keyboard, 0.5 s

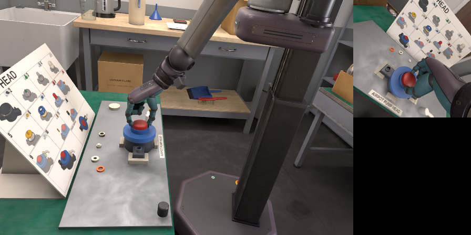R -66 413 683, 0 100 0, -97 0 -25, 25, tips 15 18 125, 15 74 125, 6 43 73, -10 40 65, -21 39 59. Camera 512, 6 49 87, 99 -12 0

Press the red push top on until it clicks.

> r9 s1 x16 thumb 1 5 -1 index 0 -5 -1 middle 0 0 -4 ring 0 0 -4 little 0 0 -4
